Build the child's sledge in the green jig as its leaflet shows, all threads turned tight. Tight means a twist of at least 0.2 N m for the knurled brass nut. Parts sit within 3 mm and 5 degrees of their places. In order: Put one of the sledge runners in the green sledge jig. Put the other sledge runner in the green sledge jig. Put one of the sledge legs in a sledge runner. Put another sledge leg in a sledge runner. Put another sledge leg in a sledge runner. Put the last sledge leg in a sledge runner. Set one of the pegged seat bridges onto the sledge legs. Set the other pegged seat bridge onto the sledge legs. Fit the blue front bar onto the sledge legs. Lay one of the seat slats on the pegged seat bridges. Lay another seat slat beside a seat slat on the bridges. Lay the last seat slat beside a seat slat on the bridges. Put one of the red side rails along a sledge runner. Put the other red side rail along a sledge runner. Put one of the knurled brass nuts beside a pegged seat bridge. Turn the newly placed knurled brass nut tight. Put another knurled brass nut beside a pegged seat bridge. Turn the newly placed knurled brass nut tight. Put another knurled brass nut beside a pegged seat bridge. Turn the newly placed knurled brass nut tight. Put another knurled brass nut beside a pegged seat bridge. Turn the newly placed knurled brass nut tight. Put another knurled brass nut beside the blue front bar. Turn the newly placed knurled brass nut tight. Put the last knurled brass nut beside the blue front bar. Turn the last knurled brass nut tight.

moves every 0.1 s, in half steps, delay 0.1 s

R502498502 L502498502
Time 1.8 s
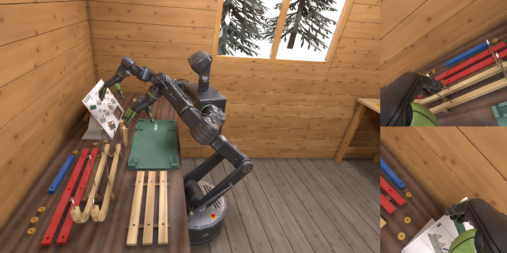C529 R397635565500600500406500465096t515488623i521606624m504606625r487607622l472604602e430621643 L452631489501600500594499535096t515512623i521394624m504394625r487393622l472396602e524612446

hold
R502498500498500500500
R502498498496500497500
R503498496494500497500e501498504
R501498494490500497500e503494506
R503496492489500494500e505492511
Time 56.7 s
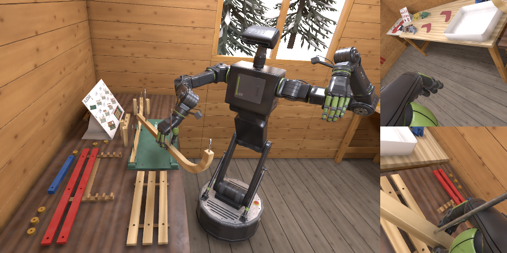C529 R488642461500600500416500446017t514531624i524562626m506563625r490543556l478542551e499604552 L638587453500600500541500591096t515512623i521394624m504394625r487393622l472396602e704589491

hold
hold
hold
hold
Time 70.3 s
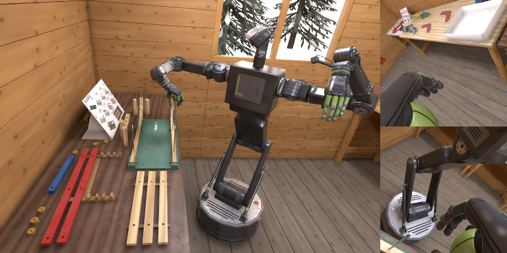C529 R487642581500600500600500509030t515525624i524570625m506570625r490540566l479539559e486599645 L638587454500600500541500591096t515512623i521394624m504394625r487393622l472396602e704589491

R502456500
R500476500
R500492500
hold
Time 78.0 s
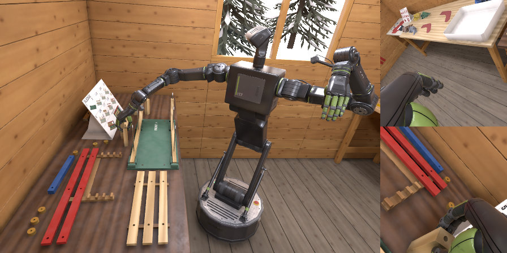C529 R415679552500600500408500460019t515530624i523564625m506564625r490541557l478541551e480614625 L638587454500600500541500591096t515512623i521394624m504394625r487393622l472396602e704589491

E579432
E555452
hold
hold
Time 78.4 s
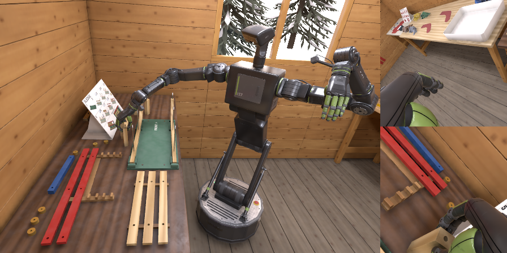C529 R415679552500600500408500460019t515530624i523564625m506564625r490543556l478542551e480614625 L638587454500600500541500591096t515512623i521394624m504394625r487393622l472396602e704589491

hold
hold
hold
hold
R501478503
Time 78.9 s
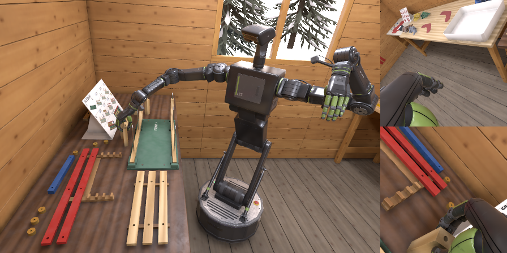C529 R415679552500600500408500460019t515530624i523564625m506564625r490543556l478542550e480614625 L638587454500600500541500591096t515512623i521394624m504394625r487393622l472396602e704589491

R501456503
R502430501
R503414499
R502398501
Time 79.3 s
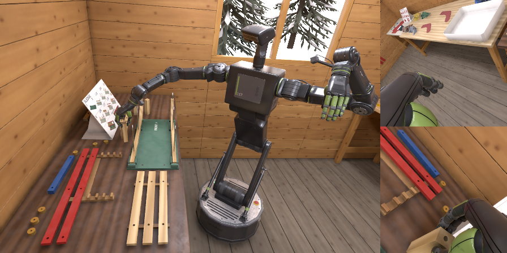C529 R415669552500600500408500460019t515530624i523564625m506564625r490543556l478542550e480612626 L638587454500600500541500591096t515512623i521394624m504394625r487393622l472396602e704589491

R502390501
R502388501
R502388501e493470489
R503386497500502500500e493470483
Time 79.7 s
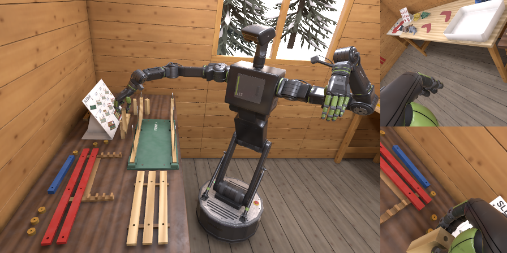C529 R415646552500600500408500460019t515530624i523564625m506564625r490543556l478542550e479606627 L638587454500600500541500591096t515512623i521394624m504394625r487393622l472396602e704589491

R507388492e490474472
R515392480501506498500e490478459
R523398468501510498500e489476448
R533418452500514500500e490478440
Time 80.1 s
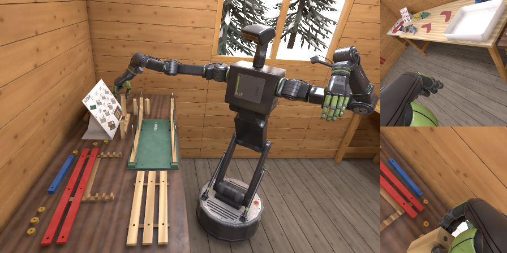C529 R417623549501600500407500463019t515530624i523564625m506564625r490543556l478542550e478601622 L638587454500600500541500591096t515512623i521394624m504394625r487393622l472396602e704589492

R539440443502516501500e495480437
R541466444502516501500
R538484449499516502500
R539498445499518502500t500513496
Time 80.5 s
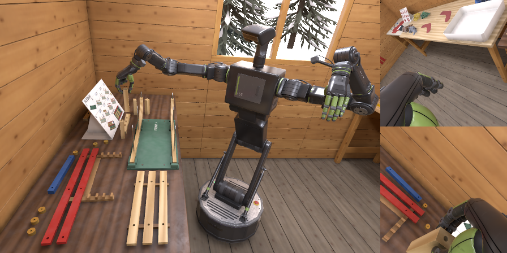C529 R425612538500600500403500474019t515530624i523564625m506564625r490543556l478542550e476596610 L638587454500600500541500591096t515512623i521394624m504394625r487393622l472396602e704589492

R543506440500520500500
R542520442500518500500
R534534452500514500500
R521540473
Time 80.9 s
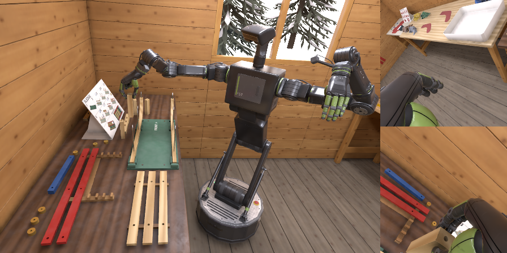C529 R434615525500600500401500488019t515530624i523564625m506564625r490543556l478542550e477597598 L638587454500600500541500591096t515512623i521394624m504394625r487393622l472396602e704589492

R508534494
R501520504
hold
hold
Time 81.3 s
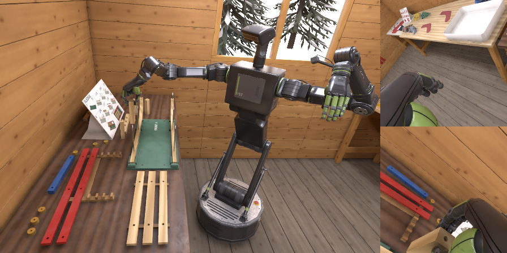C529 R435622523500600500401500489019t515530624i523564625m506564625r490543556l478542550e477600597 L638587454500600500541500591096t515512623i521394624m504394625r487393622l472396602e704589492

hold
R499504502
R499510504
R498514506502498501500
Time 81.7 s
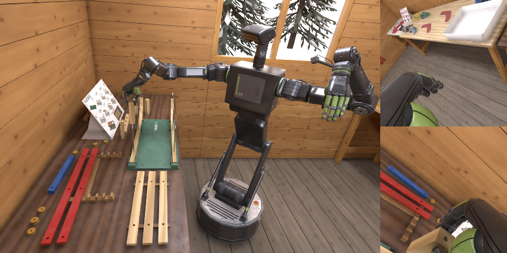C529 R435623523500600500401500489019t515530624i523564625m506564625r490543556l478542550e477600597 L638587454500600500541500591096t515512623i521394624m504394625r487393622l472396602e704589492

R499510504
R501506503
R501502503
R501502503
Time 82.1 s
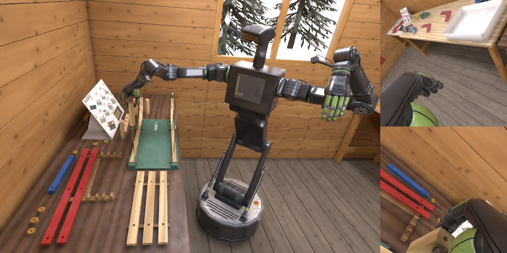C529 R435625523500600501401500488019t515530624i523564625m506564625r490543556l478542550e477602597 L638587454500600500541500591096t515512623i521394624m504394625r487393622l472396602e704589492

R501506503
R501510503e499500502
R501508503e499498502
R501502503
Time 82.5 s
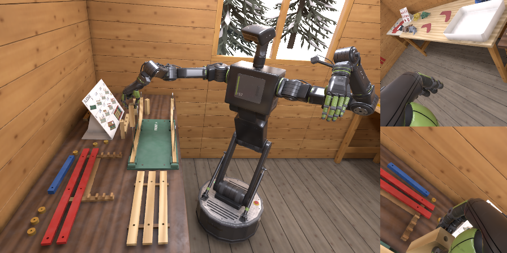C529 R435627523500600501401500488019t515530624i523564625m506564625r490543556l478542550e477602598 L638587454500600500541500591096t515512623i521394624m504394625r487393622l472396602e704589492

hold
hold
hold
R500512500
R500526500
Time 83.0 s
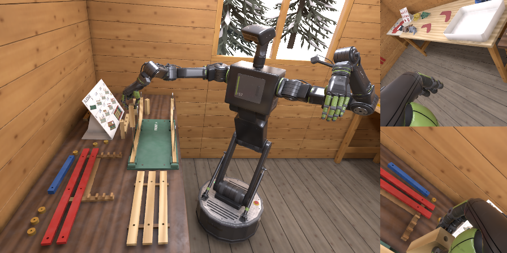C529 R435627523500600501401500488019t515530624i523564625m506564625r490543556l478542550e477602598 L638587454500600500541500591096t515512623i521394624m504394625r487393622l472396602e704589492

R501534503
R501532503
R501536503
R499542502499500502500
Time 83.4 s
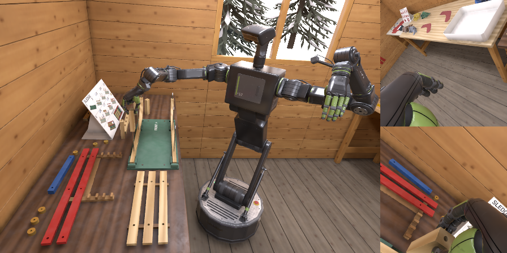C529 R435635523500600501401500488019t515530624i523564625m506564625r490543556l478542550e477605599 L638587454500600500541500591096t515512623i521394624m504394625r487393622l472396602e704589492

R499552502
R501556503
R501558503
R501560503e503516505
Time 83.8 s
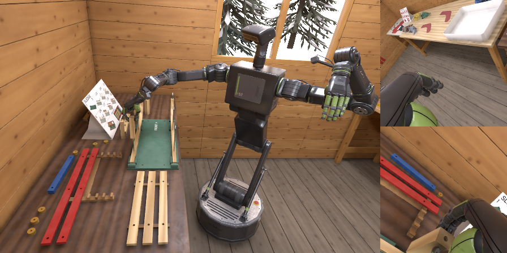C529 R434647523499600501401499488019t515530624i523564625m506564625r490543556l478542550e477609601 L638587454500600500541500591096t515512623i521394624m504394625r487393622l472396602e704589492

R501560503
R501558503
R501556503
R501550503
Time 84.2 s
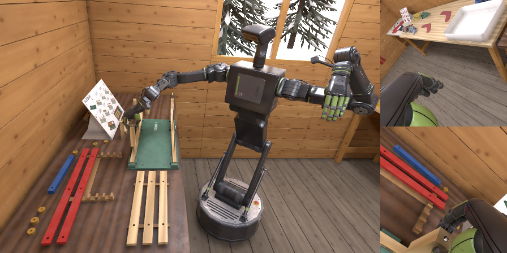C529 R435660523499600501401499488019t515530624i523564625m506564625r490543556l478542550e478613601 L638587454500600500541500591096t515512623i521394624m504394625r487393622l472396602e704589492

R501536503
R502524501t500512497m500491497
R501518503
R501514503
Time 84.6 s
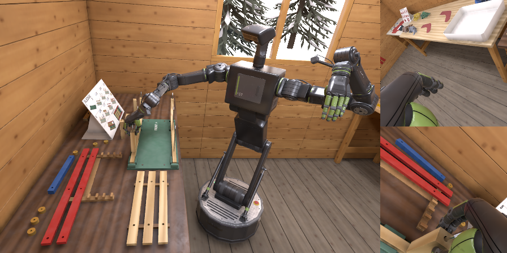C529 R435668523499600501401499488019t515530624i523564625m506564625r490543556l478542550e479617601 L638587454500600500541500591096t515512623i521394624m504394625r487393622l472396602e704589492

hold
Rt500510497i500496499m500494497
R501500503t500503499i500499500m500498499
Rt500499500i500501500m500501500
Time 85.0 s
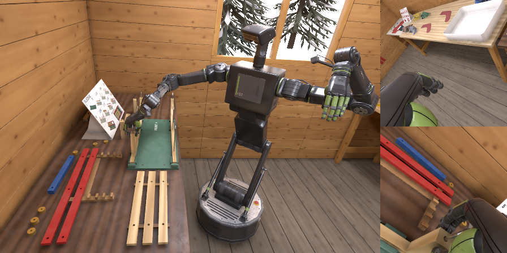C529 R435669523499600501401499488020t515529624i523564625m507563625r490543556l478542550e479618601 L638587454500600500541500591096t515512623i521394624m504394625r487393622l472396602e704589492

Rt500497500i500503500m500503500
Rt500495500i500505500m500505500
Rt500495500i500506500m500507500r500498504l500498504
Rt500497500i500503500m500504500l500499503
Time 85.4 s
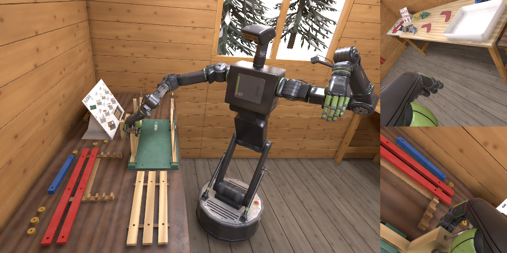C529 R435670523499600501401499488028t515525624i523568625m507568625r490543556l478542551e479618601 L638587454500600500541500591096t515512623i521394624m504394625r487393622l472396602e704589492

Rr500498507l501498506
Rr500500504l501499502
Rr500500502l500500502
Rr500500502l500500502
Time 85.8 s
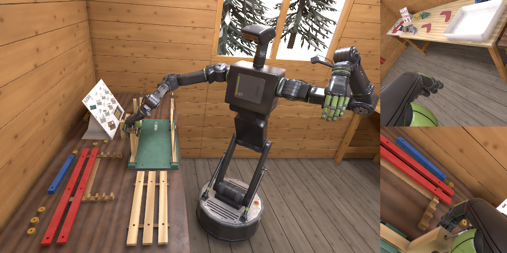C529 R435669523499600501401499488032t515523624i523570625m507571625r490541563l478540556e479618601 L638587454500600500541500591096t515512623i521394624m504394625r487393622l472396602e704589492

hold
Rr500500502
R499494502r500500502l500500502
R499480502
R501464503
R502448501r500499501l501500501
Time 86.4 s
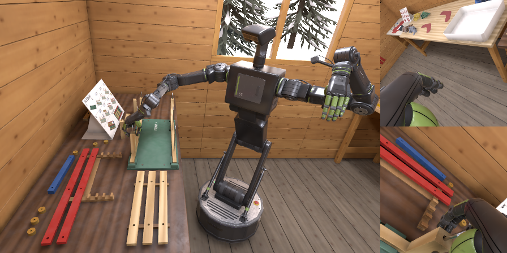C529 R434668523499600501401499488032t515523624i523570625m507571625r490541565l478539559e479617601 L638587454500600500541500591096t515512623i521394624m504394625r487393622l472396602e704589492

R500434500
R500418500
R501406503501500498500e493460496
R501406503499500497500
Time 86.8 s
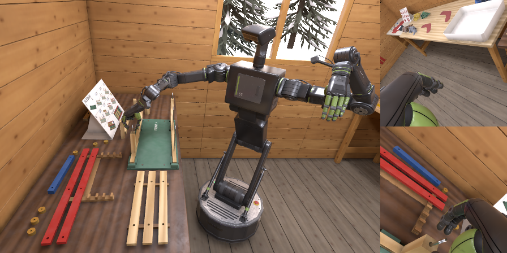C529 R434655523499600501401499488032t515523624i523570625m507571625r490540566l479539560e478613601 L638587454500600500541500591096t515512623i521394624m504394625r487393622l472396602e704589492

R501416503
R500436500
R500454500
R502478501
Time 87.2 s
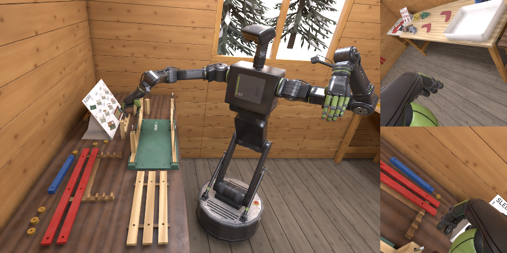C529 R434637523500600500401500488032t515523624i523570625m507571625r490540566l479539560e477606600 L638587454500600500541500591096t515512623i521394624m504394625r487393622l472396602e704589492

R501492503
hold
hold
hold
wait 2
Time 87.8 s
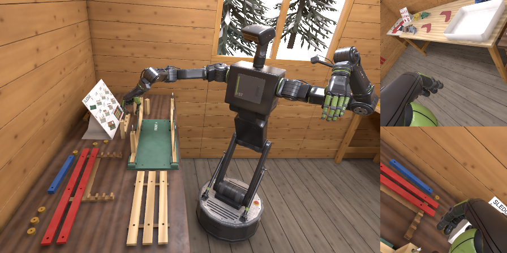C529 R435635523500600500401500488032t515523624i523570625m507571625r490540566l479539560e477605599 L638587454500600500541500591096t515512623i521394624m504394625r487393622l472396602e704589492

R499498504
hold
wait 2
R493508517500498500500t500498500i500502500m500502500
R482518536500496500500
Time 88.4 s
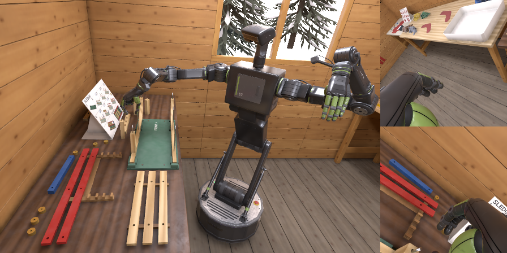C529 R434635523500600500401500488032t515523624i523570625m507571625r490540566l479539560e477605600 L638587454500600500541500591096t515512623i521394624m504394625r487393622l472396602e704589492

R471528558500492500500
R461536574498490499500
R453544586498490499500
R450548589500490500500
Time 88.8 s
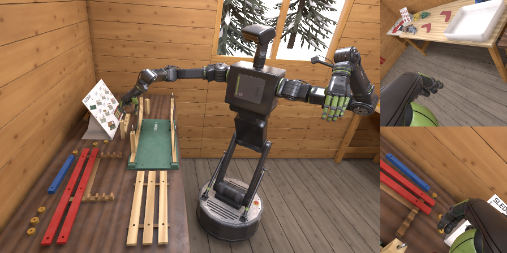C529 R428641534500600500401500483036t515521624i523572625m507573625r490540566l479539560e477607611 L638587454500600500541500591096t515512623i521394624m504394625r487393622l472396602e704589492

R449550591500488500500
R449550591500488500500
R451548591500490500500
R452548590499490502500
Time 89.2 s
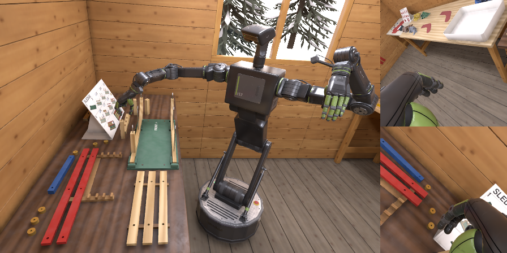C529 R417652553501600500403501475036t515521624i523572625m507573625r490540566l479539560e479607626 L638587454500600500541500591096t515512623i521394624m504394625r487393622l472396602e704589491

R457544581499490502500
R463540570500492500500
R476534549500494500500
R488528525
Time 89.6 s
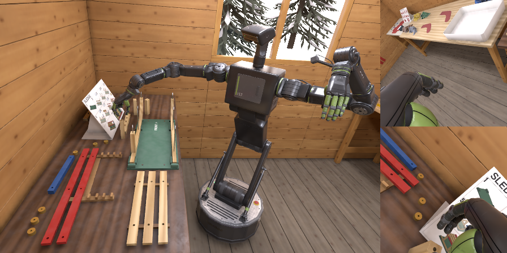C529 R407662570500600500405501468036t515521624i523572625m507573625r490540566l479539560e482607635 L638587454500600500541500591096t515512623i521394624m504394625r487393622l472396602e704589491

R497514510
R501504504
hold
R504496501
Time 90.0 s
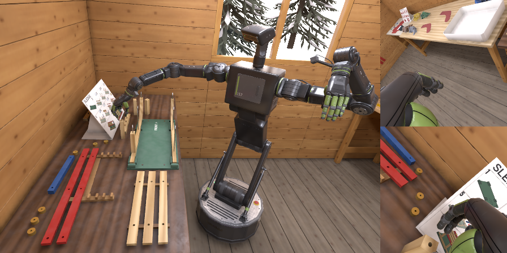C529 R405667573500600500406500467036t515521624i523572625m507573625r490540566l479539560e482607635 L638587454500600500541500591096t515512623i521394624m504394625r487393622l472396602e704589491

hold
R502500501
R500516500
R503534499e498504493
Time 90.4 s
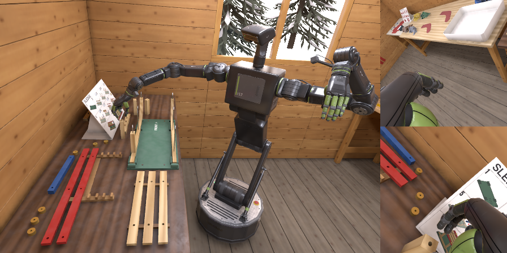C529 R405667573500600500406500467036t515521624i523572625m507573625r490540566l479539560e482607635 L638587454500600500541500591096t515512623i521394624m504394625r487393622l472396602e704589491

R503540499
R502536501
R502534501
R502528501
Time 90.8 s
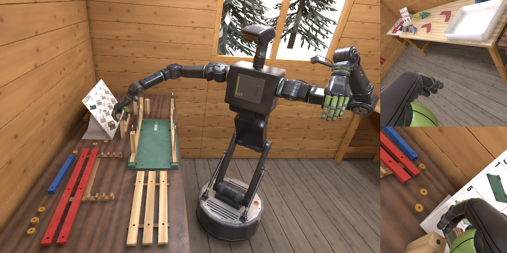C529 R405675573500600500406500467036t515521624i523572625m507573625r490540566l479539560e481609634 L638587454500600500541500591096t515512623i521394624m504394625r487393622l472396602e704589491

R501516503
hold
hold
Rt500506500i500496500m500495500
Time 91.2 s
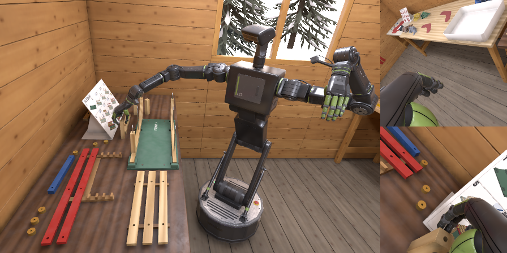C529 R405679573500600500406500467036t515521624i523572625m507573625r490540566l479539560e481610633 L638587454500600500541500591096t515512623i521394624m504394625r487393622l472396602e704589491

hold
Ri500496500m500495500
Rt500505500i500496500m500494500
Rt500504500i500496500m500495500
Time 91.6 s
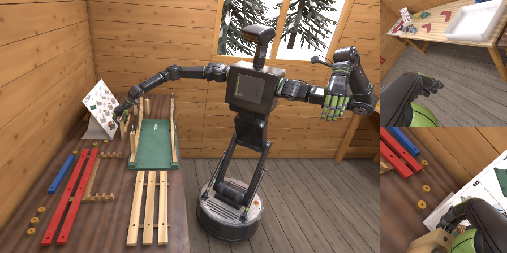C529 R405679573500600500406500467026t515527624i523568625m507567625r490540566l479539560e481610633 L638587454500600500541500591096t515512623i521394624m504394625r487393622l472396602e704589491

Rt500504500i500496500m500494500
Rt500499499i500496500m500500499
Rt500502499i501500500m500498499
Rt501508498i500499499m499496498r500500499l500500499
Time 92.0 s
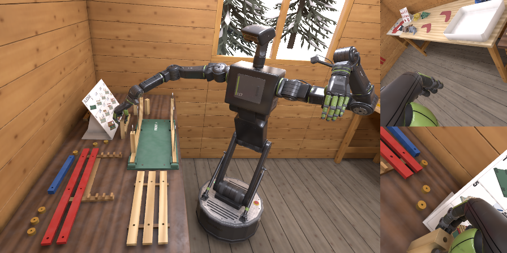C529 R405679573500600500406500467022t515527625i524564625m507564626r490540566l479539560e481610633 L638587454500600500541500591096t515512623i521394624m504394625r487393622l472396602e704589491

Rt501514497i499497499m499494498r500500497l500500497
Rt501515497i499495499m499493498
Ri499494499r500500497
Rr500500497l501500498
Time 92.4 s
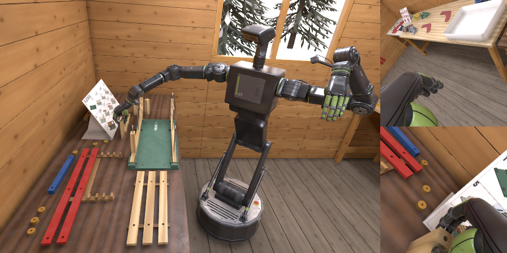C529 R405679573500600500406500467020t515530624i524565625m506564626r490540564l479539557e481610633 L638587454500600500541500591096t515512623i521394624m504394625r487393622l472396602e704589491

Rt501512496i499494498r500500497l501501498
Rr500500497l501501498
Rm500493497r500500497l500500498
hold
R504496499r500501497l500500498
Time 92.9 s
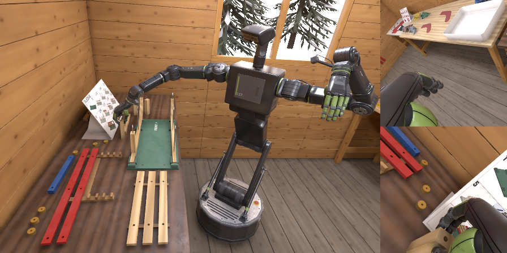C529 R405679573500600500406500467019t515529624i523564625m506564625r490540559l479540554e481610633 L638587454500600500541500591096t515512623i521394624m504394625r487393622l472396602e704589491

hold
hold
Rt500513497r499501499l500501498
hold
hold
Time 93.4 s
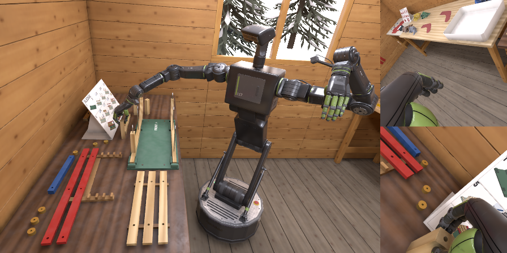C529 R406679573500600500406500467019t515529624i523564625m506563625r490541557l479541552e481610633 L638587454500600500541500591096t515512623i521394624m504394625r487393622l472396602e704589491

R502476501r500502499
R502452501
R502426501
R502408501
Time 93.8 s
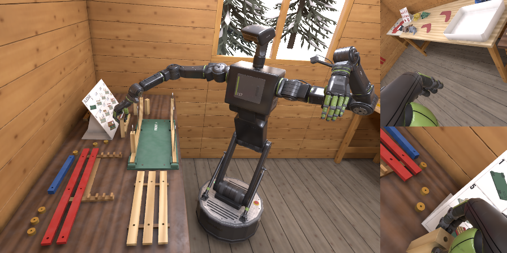C529 R405675573500600500406500467019t515529624i523564625m506564625r490543556l478541551e482609634 L638587454500600500541500591096t515512623i521394624m504394625r487393622l472396602e704589491

R502394501
R500384500
R503384499
R504384501
